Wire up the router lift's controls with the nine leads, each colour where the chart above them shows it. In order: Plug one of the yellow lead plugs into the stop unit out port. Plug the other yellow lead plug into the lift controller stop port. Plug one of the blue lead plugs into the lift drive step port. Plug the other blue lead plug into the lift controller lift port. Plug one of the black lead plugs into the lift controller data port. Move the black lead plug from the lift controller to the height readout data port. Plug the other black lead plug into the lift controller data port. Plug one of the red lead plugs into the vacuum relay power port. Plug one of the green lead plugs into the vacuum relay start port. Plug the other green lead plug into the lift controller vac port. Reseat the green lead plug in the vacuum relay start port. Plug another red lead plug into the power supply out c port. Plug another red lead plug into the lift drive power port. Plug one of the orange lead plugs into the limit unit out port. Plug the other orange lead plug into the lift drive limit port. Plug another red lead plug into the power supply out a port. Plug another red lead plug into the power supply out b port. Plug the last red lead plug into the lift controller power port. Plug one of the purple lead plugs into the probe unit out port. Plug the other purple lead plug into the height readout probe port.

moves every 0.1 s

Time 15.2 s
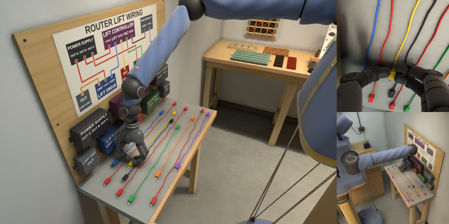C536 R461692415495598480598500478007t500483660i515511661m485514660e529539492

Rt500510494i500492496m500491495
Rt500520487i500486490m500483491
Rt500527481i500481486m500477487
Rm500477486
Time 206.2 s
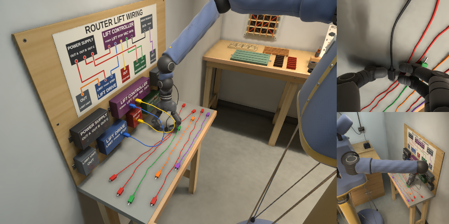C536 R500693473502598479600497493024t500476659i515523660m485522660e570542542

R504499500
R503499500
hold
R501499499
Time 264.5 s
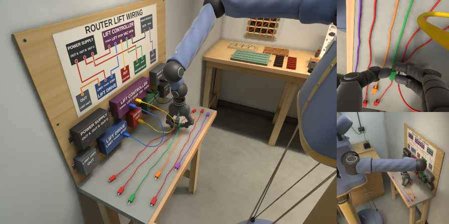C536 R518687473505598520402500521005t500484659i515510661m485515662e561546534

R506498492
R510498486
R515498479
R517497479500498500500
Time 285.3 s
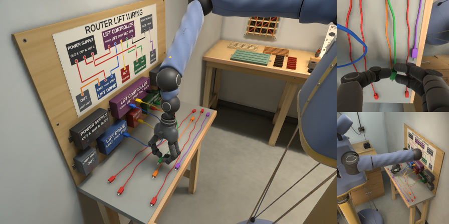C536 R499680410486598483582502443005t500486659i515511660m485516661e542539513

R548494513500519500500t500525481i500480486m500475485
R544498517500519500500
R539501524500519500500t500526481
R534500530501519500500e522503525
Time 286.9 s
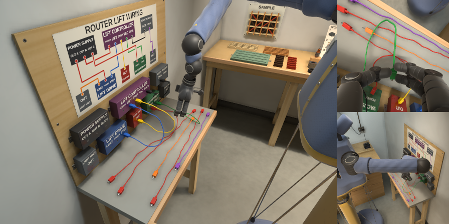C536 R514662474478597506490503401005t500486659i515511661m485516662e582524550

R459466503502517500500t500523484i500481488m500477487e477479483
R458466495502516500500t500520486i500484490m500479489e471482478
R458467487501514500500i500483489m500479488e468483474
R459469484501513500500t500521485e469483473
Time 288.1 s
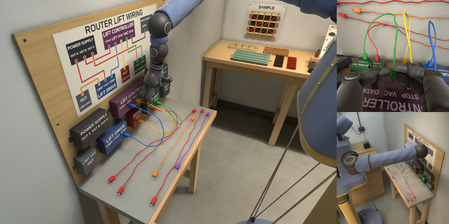C536 R481641471482597515456506410005t500486660i515511661m485516662e561511532

hold
R498499501501500503500
R496499503503499506500
R494499504503499506500
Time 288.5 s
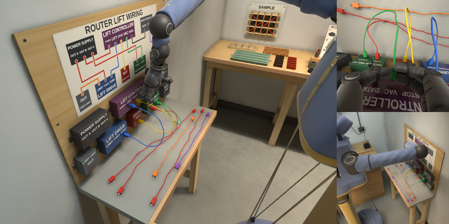C536 R480641472476596517457505410005t500486660i515511661m485516662e562511533

R493499503502499505500
R493499502
R493499502t500522484i500482488m500478487
R492500502t500524482i500480487m500476486
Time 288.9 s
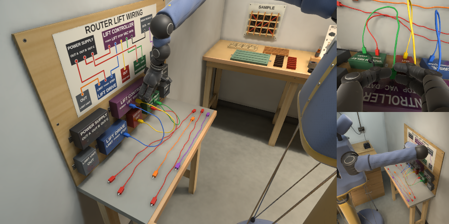C536 R477641474473595517458504410005t500486660i515511661m485516662e562512534

R492500503t500527479i500478485m500474484
R492500503
R491500503
R489500504
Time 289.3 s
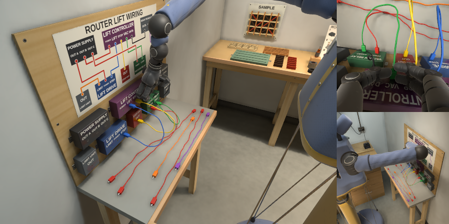C536 R475641475473595517458504409005t500486660i515511661m485516662e562513534

R490500503
R490500504
R489500504
R492500503e496498496
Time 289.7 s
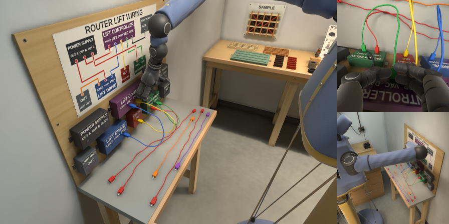C536 R475640475473595517458504409005t500486660i515511661m485516662e562513534

R495501501
R497501500
R499500499
R500500498
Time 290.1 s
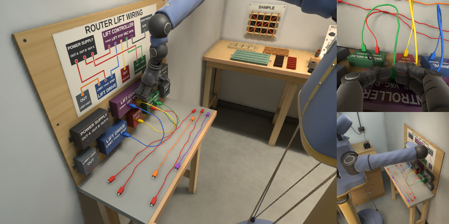C536 R475640475473595517458504409005t500486660i515511661m485516662e562512534

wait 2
Rt500524482i500481487m500477486
R499501499t500511491i500493493m500488492
Rt500496497i500506498m500501497
Rt500490499i500511499m500507498
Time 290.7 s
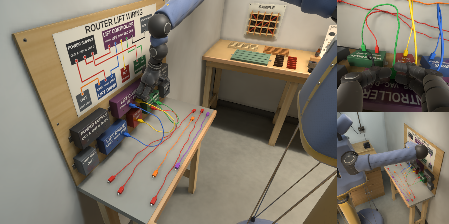C536 R475641475473595517458504410006t500485658i515512659m485516661e562512534

Rt500489500i500513501m500508499
Rt500491501i500509501m500508500
Rt500496501i500504501m500508502
hold
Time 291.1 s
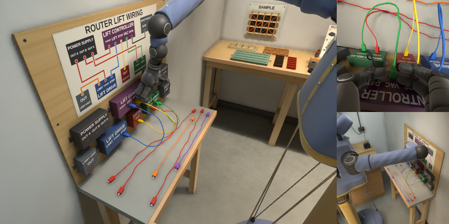C536 R475641475473595517457504410025t500475658i515522660m485523659e562512534

hold
hold
hold
Rt500500501m500501501
R501498498
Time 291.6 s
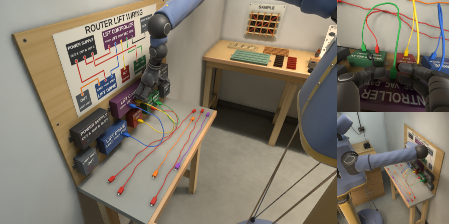C536 R475641475473595518457505410025t500475658i515522660m485524660e562512533

R501496497
R504491497m500499500
R509484497t500501500m500498500
R519479500i500499500
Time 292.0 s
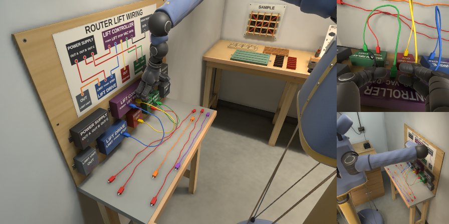C536 R476638475473595518457505410026t500475659i515523660m485524660e563510534

R530478504
R540480509501500500500e527486519
R546487511e530489521
R547498512
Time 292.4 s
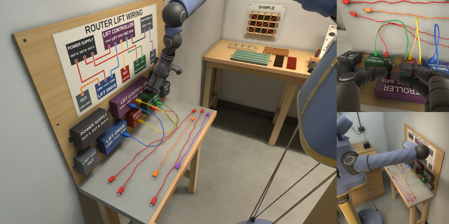C536 R492630478472594518457505410024t500476659i515522660m485523660e574504541

R544512511501501500500
R537527510
R527538508501500500500e511526512
R516545508502500501500e506530509
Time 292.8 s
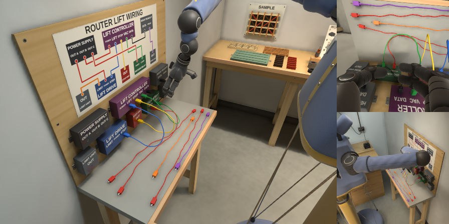C536 R507640483472594519457506410024t500476659i515522660m485523660e582510548

R507549508e499534504
R498548511502501501500e499534503
R490543515503501502500e500533502
R482532521503500503500e502524503
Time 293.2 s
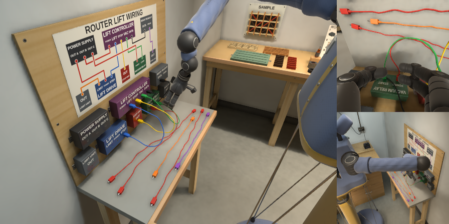C536 R507660489471593523456508411024t500476659i515522660m485523660e580524549

R477515528503500503500
R474501530503501503500
R475494526503501503500
R479492519
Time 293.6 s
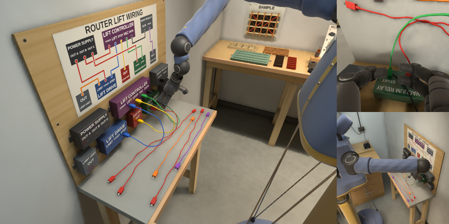C536 R496664501468591527455510411024t500476659i515522660m485523660e581526550

R485496511e501500501
R492499504e499501500
Re499501500
Rm500499500
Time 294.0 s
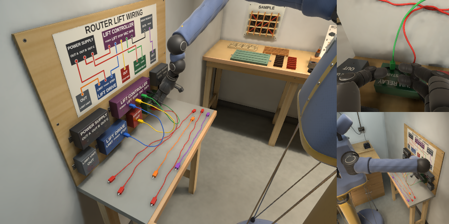C536 R492664504467590527455510411024t500476659i515522660m485523660e581526550

hold
hold
hold
R499502499
R498506500t500500499m500500499
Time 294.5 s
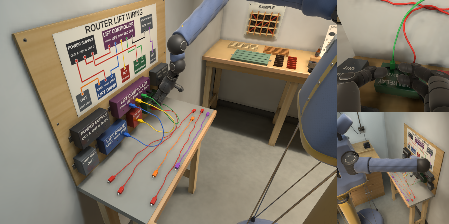C536 R492664504467590527455510411024t500476659i515522660m485522660e581526550

R498510501
R498512501501500501500
R499512501
R500511501m500500501
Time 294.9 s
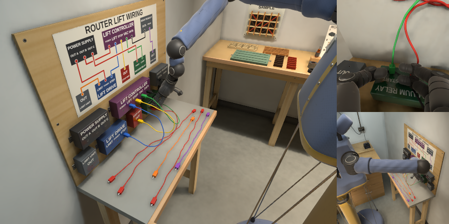C536 R491670505467590528454511412024t500476658i515522660m485522659e580530549

R500507500
R500505499
R500502499
hold
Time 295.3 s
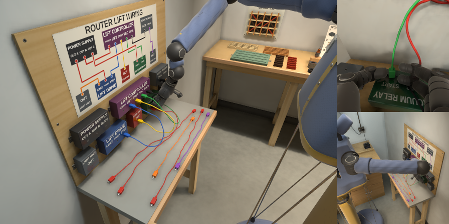C536 R490672505466590528455510412024t500476658i515522660m485522660e580532549

hold
Rt500505501i500495500m500495500
hold
Rt500505500i500495500m500495500
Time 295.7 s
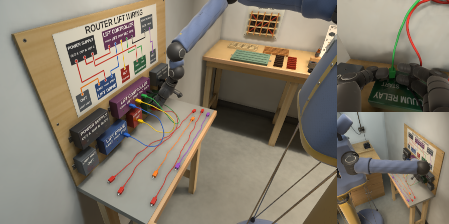C536 R490672506466590528455510412016t500480659i515518660m485518660e580532549

Rt500504500i500495500m500495500
Rt500498500i500495500m500495500
Ri500495500m500495500
Ri500495500m500498500
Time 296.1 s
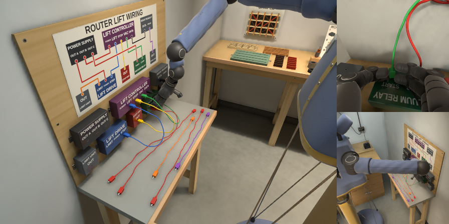C536 R490672506466590528455510412012t500479659i515513660m485514661e580532549

Ri500495499m500500499
Ri500495499
Ri500495500
Rt500507497i500497498m500496498
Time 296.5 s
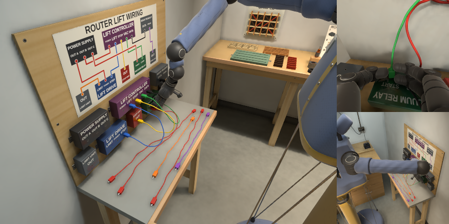C536 R490672506466590528455510412010t500479659i515509660m485514660e580532549

Rt500517491i500490493m500488494
Rt500525484i500483488m500480489
Rt500526482i500480486m500478487
Rt500526482i500479487m500477487
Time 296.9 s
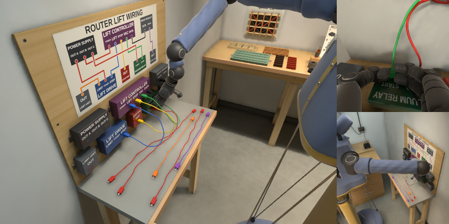C536 R490672505466590528455511411006t500482659i515509660m485514660e580532549

hold
Rm500476486
Rt500526481i500478486
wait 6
R499499500
R497499501
R495499503e498500500
R493499504e497498498
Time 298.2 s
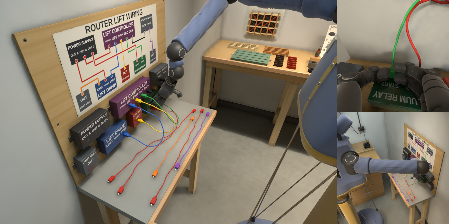C536 R490672506466590528455511411006t500483659i515509660m485514661e580532549

R491499504e497500499
R491499504
R493499503
R496499502
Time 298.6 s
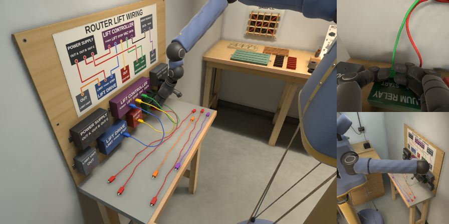C536 R490672506466590528455511411006t500483659i515509660m485514661e579532549

R498499501
R500499500
hold
hold
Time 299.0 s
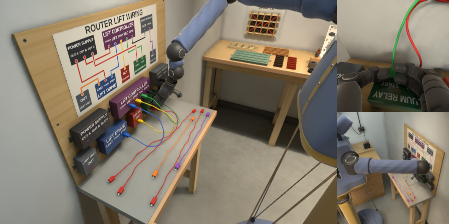C536 R490672506466590528455511411006t500483659i515509660m485514661e580532549

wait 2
R499499500
hold
Rt500521486i500484490m500481488
Rt500508494i500498496m500494494
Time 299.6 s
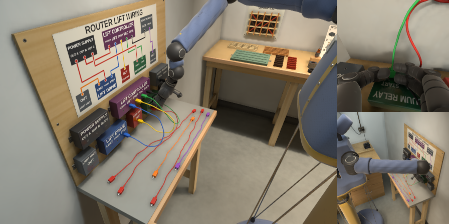C536 R490672506466590528455511411006t500482659i515509660m485514661e580532549

Rt500496500i500511500m500506499
Rt500493501i500513500m500509499
Rt500492501i500513501m500509499
Ri500511501m500509500
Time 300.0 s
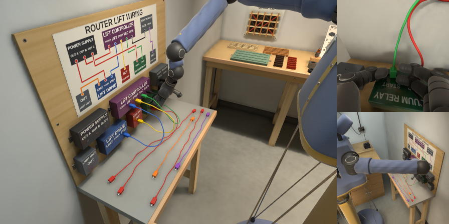C536 R490673506466590528455511412022t500476659i515522660m485519658e580532549

Rt500499500i500503501
Rm500507502
Rm500506503
hold
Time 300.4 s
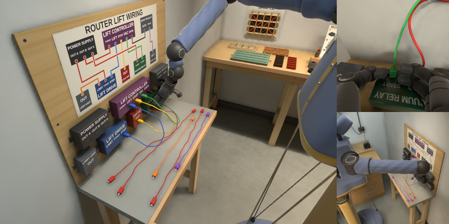C536 R490672506466590528455511412024t500476659i515523660m485523659e580532549

Rm500505503
Ri500500501
R499497497m500505503
R499496497i500499500
R500492496
R502487494
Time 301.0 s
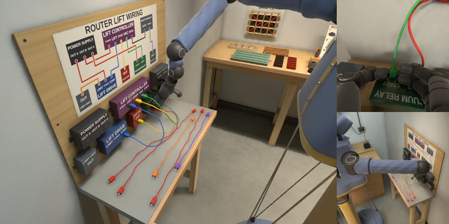C536 R490672506466590528455511412025t500476659i515523661m485524661e580531549

R503483494
R505482494m500498500
R504485495m500496499
R504490496e500494500
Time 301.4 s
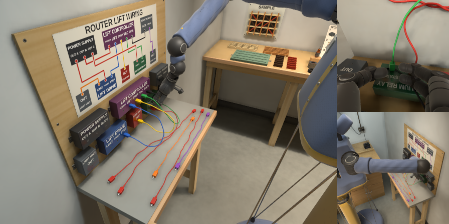C536 R491665504466590528455510412025t500476659i515522660m485525662e581528550

Rm500497499
Rm500498499
Rm500499499
hold
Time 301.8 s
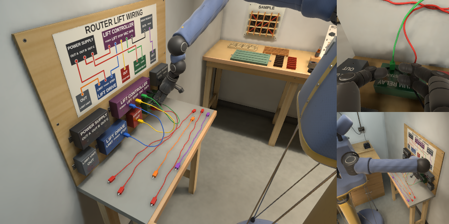C536 R492664504466590528455511412024t500476659i515522660m485522660e581526549

hold
R499503500
R497509502500500499500
R497513502
R498514502
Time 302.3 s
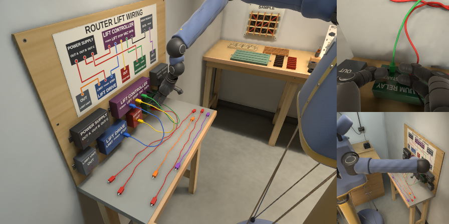C536 R491668505467590528455511412024t500476659i515522660m485522660e580529549

R499512501
R500508500
R500503499
hold
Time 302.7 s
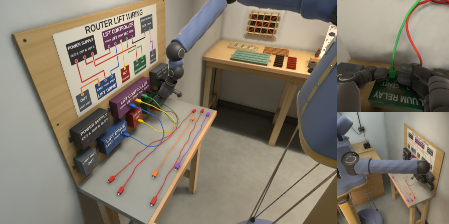C536 R490672506467590528455511412024t500476659i515522660m485522660e580532549

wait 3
Ri500500499
Rt500504500i500496500m500496500
Rt500505500i500495500m500495500
R501499499500500500500m500495500
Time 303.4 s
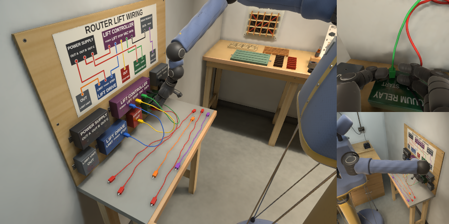C536 R490672506467590528455511412018t500479659i515520660m485520660e580532549

Rt500504500i500495500m500495500
Rt500498500i500495500m500495500
R500498498i500495500m500495500
Ri500495500m500495500
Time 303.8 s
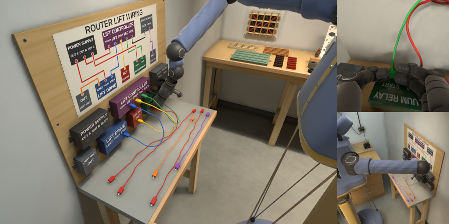C536 R490672506467590528455511411012t500479659i515514660m485514660e580532549

Ri500495500m500501500
Ri500495500
Ri500495500
Rt500502499i500499499m500499499
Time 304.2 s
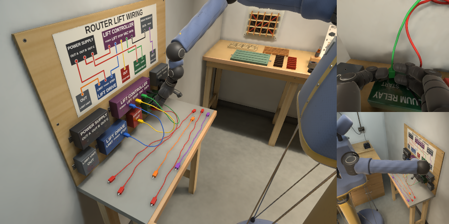C536 R490672506467590528455511411011t500478659i515509661m485515660e580532549

Rt500512494i500493495m500490496
Rt500521488i500485490m500483491
Rt500526483i500479486m500478487
Rt500526483
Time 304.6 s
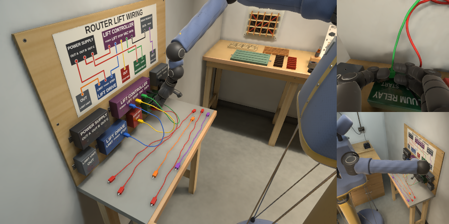C536 R490672505467590528455511411007t500482658i515509660m485514660e580532549

Rm500477486
Ri500478486
Rt500526482
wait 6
R499499500
R497499501
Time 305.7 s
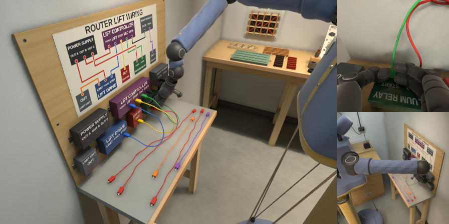C536 R490672506467590528455511411006t500483659i515509660m485514661e580532549

R495499502
R492499504e497499499
R490499505
R488499505
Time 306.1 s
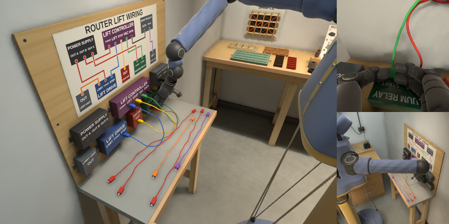C536 R490672506467590527455511411006t500483659i515509660m485514661e579531548

R489499505
hold
R493499503
R496499502
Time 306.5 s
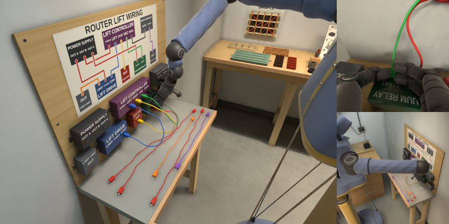C536 R490672506467590528455511411006t500483659i515509660m485514660e579532548

R499499500
R500499499
R500498499
hold
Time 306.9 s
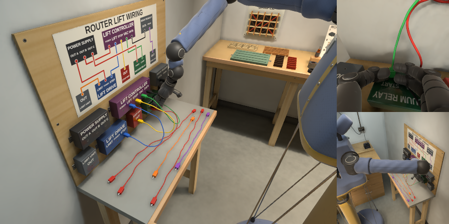C536 R490672506467590528455511411006t500483659i515509660m485514661e579532549

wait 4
Rm500476485
Rt500523484i500481488m500479487
Rt500511493i500494495m500492494
Rt500498498i500509499m500505498
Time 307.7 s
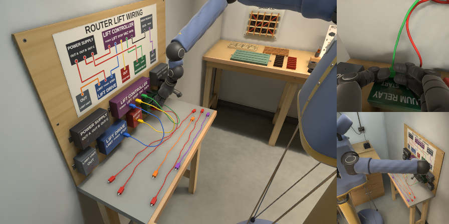C536 R490672506467590528455511411006t500483659i515509660m485514661e580531549

Rt500493500i500513500m500509499
Rt500492502i500514501m500510500
R499498499t500493501i500512502m500509501
Rt500498500i500504501m500508501
